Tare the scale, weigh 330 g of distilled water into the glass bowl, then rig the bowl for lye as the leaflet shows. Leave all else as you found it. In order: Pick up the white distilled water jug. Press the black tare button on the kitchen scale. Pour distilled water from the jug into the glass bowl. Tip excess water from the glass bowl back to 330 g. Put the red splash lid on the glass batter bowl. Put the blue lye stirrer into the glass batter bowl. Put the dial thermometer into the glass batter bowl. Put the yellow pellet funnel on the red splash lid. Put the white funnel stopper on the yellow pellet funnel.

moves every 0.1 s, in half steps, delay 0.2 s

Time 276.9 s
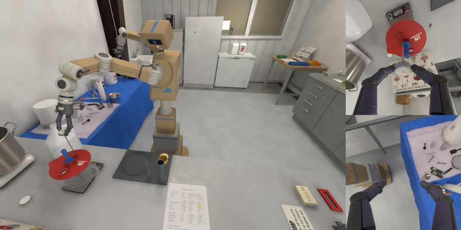C533 R367593615482592465411500546075t500454646i500545647e431539652 L361614391477589461587500450034t500525645i500475646e400549467

hold
L505496502
hold
hold
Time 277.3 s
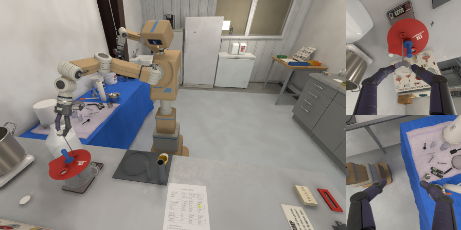C533 R367593615482592465411500546075t500454646i500545647e431539652 L359614391477589461586500448034t500525645i500475646e400549467

hold
hold
hold
L504496505
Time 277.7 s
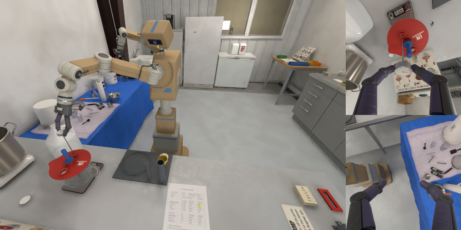C533 R367593615482592465411500546075t500454646i500545647e431539652 L359614391477589461586500448034t500525645i500475646e400549467

hold
hold
hold
L504498503
